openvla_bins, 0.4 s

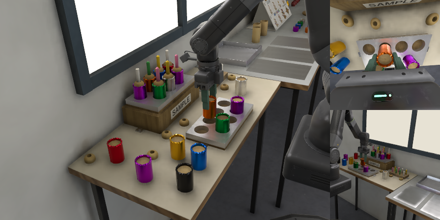R 148 -26 1040, 10 87 48, 52 -46 72, 44. Base. Camera 607, -7 -86 -50

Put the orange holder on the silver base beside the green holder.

129 131 129 128 128 128 89 128 128 128
